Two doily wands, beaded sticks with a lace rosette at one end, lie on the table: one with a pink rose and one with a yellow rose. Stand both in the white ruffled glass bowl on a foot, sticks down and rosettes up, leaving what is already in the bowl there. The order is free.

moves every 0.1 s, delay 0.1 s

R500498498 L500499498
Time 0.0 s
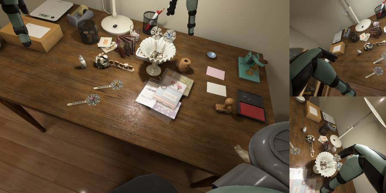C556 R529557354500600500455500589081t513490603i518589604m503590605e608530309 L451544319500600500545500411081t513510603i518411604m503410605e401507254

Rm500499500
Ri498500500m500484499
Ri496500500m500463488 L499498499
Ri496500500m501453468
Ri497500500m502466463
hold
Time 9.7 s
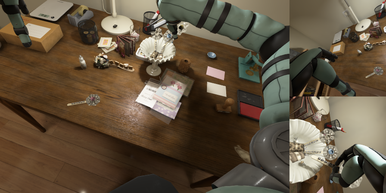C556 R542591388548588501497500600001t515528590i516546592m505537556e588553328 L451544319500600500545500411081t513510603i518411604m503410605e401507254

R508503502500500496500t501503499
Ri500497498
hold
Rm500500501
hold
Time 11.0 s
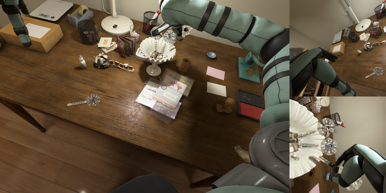C556 R543596388548588505490500599002t516528591i516546592m505537557e589555327 L451544319500600500545500411081t513510603i518411604m503410605e401507254

R491523497500490505500
R491520498500496504500
R492516498500500503500
R492511498500500503500
R494507498500500504500
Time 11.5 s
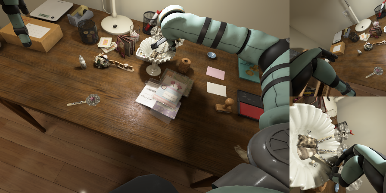C556 R538606388541591507484500599002t516528591i516546592m505537557e590560326 L451544319500600500545500411081t513510603i518411604m503410605e401507254

R497505498500500505500
R499502498
hold
hold
hold
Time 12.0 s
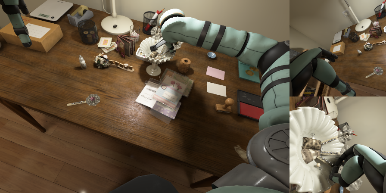C556 R537607388538592507484499599002t516528591i516546592m505537557e590561325 L451544319500600500545500411081t513510603i518411604m503410605e401507254

hold
hold
hold
hold
hold
R499498499499501500500t500502499i500498499
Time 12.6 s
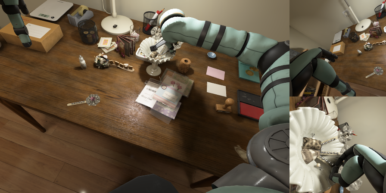C556 R537607388538592507484499599002t516528591i516546592m505537557e590561325 L451544319500600500545500411081t513510603i518411604m503410605e401507254

Rt499500500i500499500
R497496498499500501500t500499500i500501500
R494493498499500502500t500498500i500502500
R490490498500500504500t500497500i499504500
R486487497500500505500i499506500m500500502
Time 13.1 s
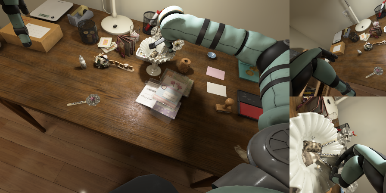C556 R535606388535594505485500599004t515526591i515548592m505537557e589561326 L451544319500600500545500411081t513510603i518411604m503410605e401507254

R483483493499500504500t499500500
R479480489499499503500m500500502
R470482483499499506500m500500502
R462487477499499509500
R459492474498499510500m500500502
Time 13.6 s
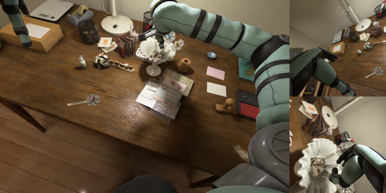C556 R520598381524597504483500599007t515526591i515553592m505537560e584559329 L451544319500600500545500411081t513510603i518411604m503410605e401507254

R459496473498498511500
R459499473498498511500
R459501473497498511500m500500501
R459503473497498510500
R460505472498499510500
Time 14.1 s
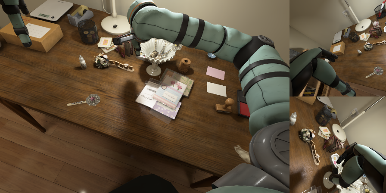C556 R494599365502600499480501598007t515526591i515553592m505537562e573564332 L451544319500600500545500411081t513510603i518411604m503410605e401507254

R460506472498499511500
R460508473498498511500
R460510473498498511500
R461512473497498511500
R462514474497498511500
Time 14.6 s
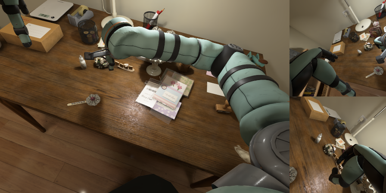C556 R472605351482598495476501597007t515526591i515553592m505537562e560573332 L451544319500600500545500411081t513510603i518411604m503410605e401507254

R463517475498499511500
R464520475498499511500e479522492
R467523476497498511500
R474526481498498510500
R481526486499499508500
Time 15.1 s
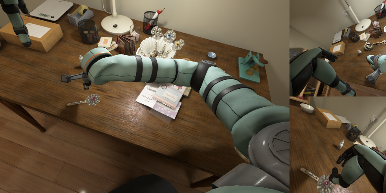C556 R454616340466593490474501597007t515526591i515553592m505537562e550585327 L451544318500600500545500411081t513510603i518411604m503410605e401507254

R489523491499499505500
R495518496499499503500
R499510498500500502500
hold
hold
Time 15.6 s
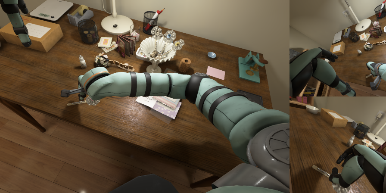C556 R451625337461591489473501596007t515526591i515553592m505537562e549591324 L451544318500600500545500411081t513510603i518411604m503410605e401507254

hold
hold
hold
R501499500
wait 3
R501507499t500495500i500505499
R502517499
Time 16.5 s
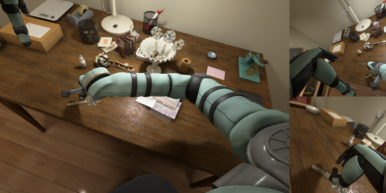C556 R451625338461591489473500596007t515526591i515553592m505537562e550592323 L451544318500600500545500411081t513510603i518411604m503410605e401507254

R502522499
R501523499e500506495
R501520498e499505496
R501514499e499505496
R501510499e498504497
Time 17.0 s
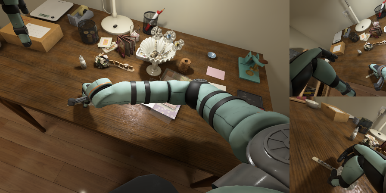C556 R452638337461591489473501596014t514521591i515558591m505537562e550596320 L451544318500600500545500411081t513510603i518411604m503410605e401507254

R500506499e498502499
R500502499
hold
Rt499500500
Ri499500500
Rt500503501i500498501
Rt500505501i500496501
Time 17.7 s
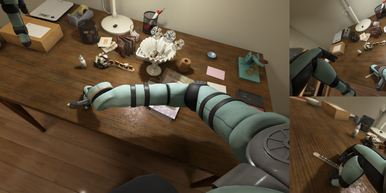C556 R452640337461591489473501596012t515522590i514557591m505537562e550596320 L451544319500600500545500411081t513510603i518411604m503410605e401507254

Ri500496500
Rt500503500i501495500
Ri501495500
Rt499502500i500495500
Rt499502500i500495500
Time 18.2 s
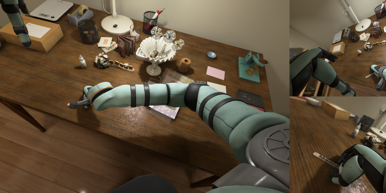C556 R451640337461591489473501596005t515526590i515550592m505537562e550596320 L451544319500600500545500411081t513510603i518411604m503410605e401507254

Rt499503500i500495500
Ri501495500
Rt500503500i501495500
Rt500500499i500499499
Rt500502499i500498498m500500498
R500499499m500500497
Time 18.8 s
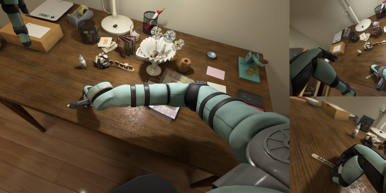C556 R451640338461591489473500596002t515527590i516546592m505537562e550596320 L451544319500600500545500411081t513510603i518411604m503410605e401507254

R501495499t500504499i501496499
R501491499m500500497
R500486499t500503499i501497499
R500481499i500497498
R500475499
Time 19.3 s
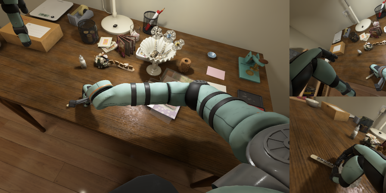C556 R452635337461591489473501596001t515528591i516546592m506537557e550594321 L451544318500600500545500411081t513510603i518411604m503410605e401507254

R500473499
R500482499
hold
hold
hold
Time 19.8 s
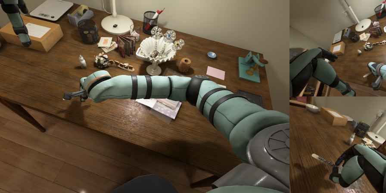C556 R452628337461591489473501596002t515528591i516546592m506537557e550592323 L451544318500600500545500411081t513510603i518411604m503410605e401507254

R502491501502496498500
R504483503503491496500e502482511
R506477505502487494500
R507474507502484493500
R509473509503483493500
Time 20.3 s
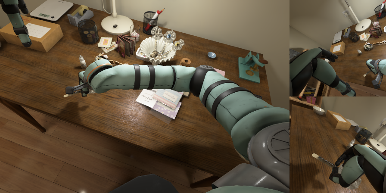C556 R455618340473595486453500588002t515528591i516546592m506537557e552583328 L451544318500600500545500411081t513510603i518411604m503410605e401507254

R510473511504483493500
R511474512505483494500
R512476513505483494500
R514477514505483494500
R515479515505483494500
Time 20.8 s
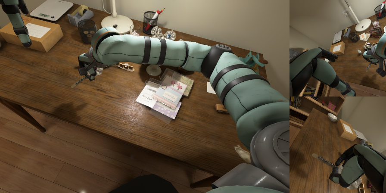C556 R462605348488599489427499569002t515528591i516546592m506537557e558570333 L451544318500600500545500411081t513510603i518411604m503410605e401507254

R515480515506483495500
R515481516506484495500
R516483517506484495500
R517484518507483496500
R517484517507483497500
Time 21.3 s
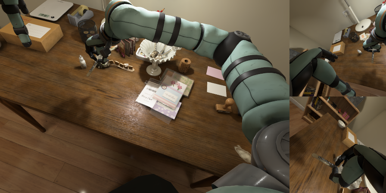C556 R470597357498600498411499545002t515528591i516546592m506537557e564562334 L451544318500600500545500411081t513510603i518411604m503410605e401507254

R517486517507483497500
R518487518508483497500
R518488518508483497500m500500499
R519489519508483498500i501496498
R519491519508484499500
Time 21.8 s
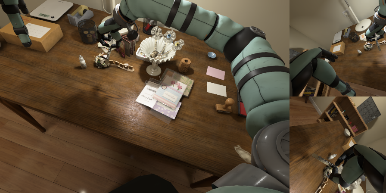C556 R480591368501599512401499514002t515527591i516546592m506537557e569559334 L451544318500600500545500411081t513510603i518411604m503410605e401507254

R519492519508484499500m500500499
R519493519508483500500
R519494519508483500500
R520495519508483501500
R520497520508483501500
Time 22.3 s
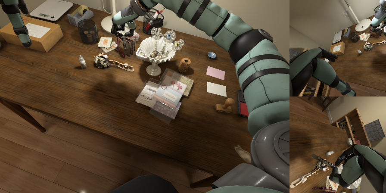C556 R492588381493596527402499478002t515527591i516545592m506537556e573560333 L451544318500600500545500411081t513510603i518411604m503410605e401507254

R519498520508483502500
R519499519508484502500
R520500519508484502500
R519502519508483503500i500497498
R518504518507483504500
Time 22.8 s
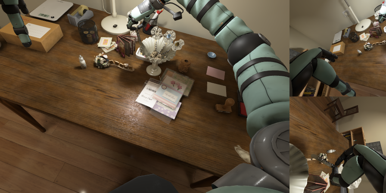C556 R501588392479591536413499451002t515527591i516545592m506537556e572562333 L451544318500600500545500411081t513510603i518411604m503410605e401507254

R517505516507485503500m500500501
R515505514506488503500t501504498
R510505510504491502500
R507504506503493501500m500500499
R504501502502496501500t500504498
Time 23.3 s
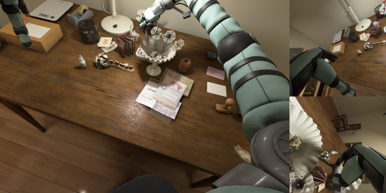C556 R508592399465586537426499433002t515527591i516546592m506537556e565562334 L451544318500600500545500411081t513510603i518411604m503410605e401507254

Rm499500500
Rm500500501
Rt500503499
hold
hold
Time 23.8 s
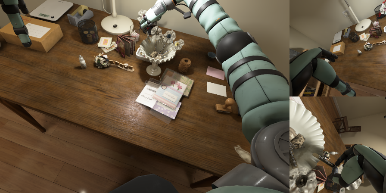C556 R509592400465586537427499432002t515527591i516546592m506537557e565562334 L451544318500600500545500411081t513510603i518411604m503410605e401507254

R499498498
R499497497
R499497497
hold
hold
R502511495500496499500
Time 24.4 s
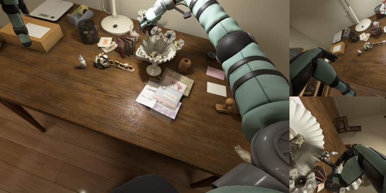C556 R508592399465586537427499432002t515527591i516546592m506537557e565562334 L451544318500600500545500411081t513510603i518411604m503410605e401507254

R504524493500493499500
R505525493499496499500
R506520492499499498500
R506515492499500497500
R505510493498500497500
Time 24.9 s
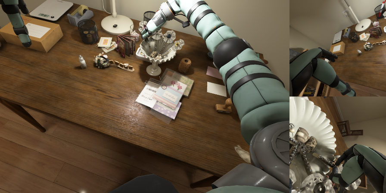C556 R511604396465587534431500428002t515527591i516546592m506537557e566568332 L452544318500600500545500411081t513510603i518411604m503410605e401507254

R504508494497500497500
R502505495498500498500
R501501497499500499500
hold
R500498498
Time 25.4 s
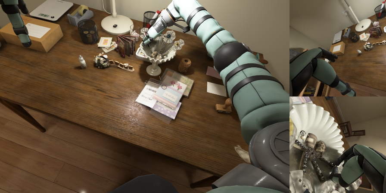C556 R513608395468590531431500428002t515527591i516546592m506537557e566569332 L451544318500600500545500411081t513510603i518411604m503410605e401507254

hold
Rm500500501
Rt499502499i500499499m500500502
Rt500500499i500504499
Rt499499500i499507500m500500502
Rt500498500i499507500
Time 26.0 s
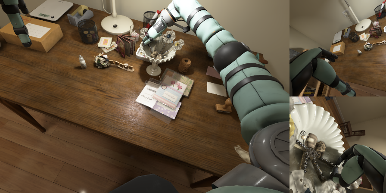C556 R513608395468590531431500428004t515527590i515550591m506537559e566569332 L451544318500600500545500411081t513510603i518411604m503410605e401507254

Rm500500502
Ri500501500
Rm500500503
hold
R502496496499500499500
R504493493499500498500
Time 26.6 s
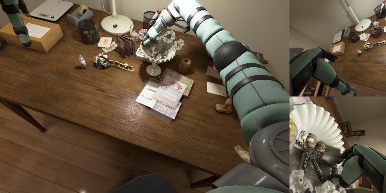C556 R513607395468590530431500428007t515526590i515553592m506537562e566568332 L451544318500600500545500411081t513510603i518411604m503410605e401507254

R507490491497500497500
R509486489496500496500
R509480488497502496500
R509474486497506497500
R511469479497508498500
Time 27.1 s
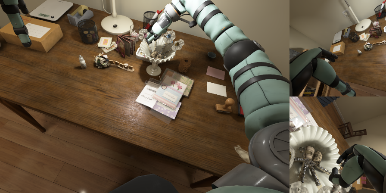C556 R519597388476593527427501432007t515526590i515553592m506537562e575565331 L451544318500600500545500411081t513510603i518411604m503410605e401507254

R513467470497509498500e538485489
R514470464496510498500
R514474460495510498500
R514479458495510498500
R513482457495510498500
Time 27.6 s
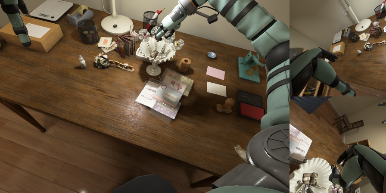C556 R526585370485596525416501446007t515526590i515553592m506537562e597556321 L451544318500600500545500411081t513510603i518411604m503410605e401507254

R511486460496509499500
R510489465496508499500
R508493472496506499500
R505495479497504500500
R502497488
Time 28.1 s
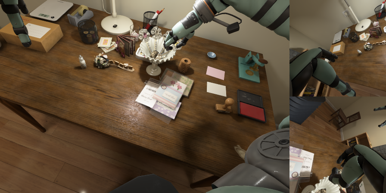C556 R531580353490597521409500458007t515526590i515553592m506537562e610545310 L451544319500600500545500411081t513510603i518411604m503410605e401507254

hold
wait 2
R500498498
hold
hold
R501498499
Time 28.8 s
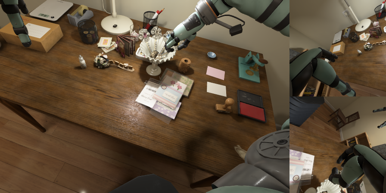C556 R531580352490597521409500458007t515526590i515553592m506537562e610544309 L451544318500600500545500411081t513510603i518411604m503410605e401507254

hold
hold
hold
hold
hold
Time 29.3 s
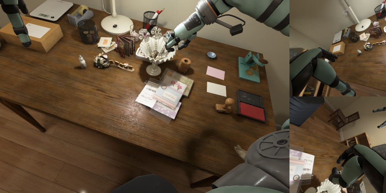C556 R531580353490597521409500458007t515526590i515553592m506537562e610544309 L451544319500600500545500411081t513510603i518411604m503410605e401507254

hold
hold
hold
hold
hold
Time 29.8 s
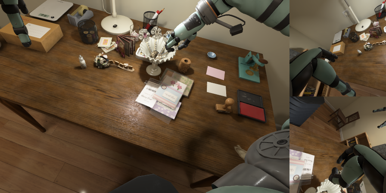C556 R531580353490597521409500458007t515526590i515553592m506537562e610544309 L451544319500600500545500411081t513510603i518411604m503410605e401507254

done
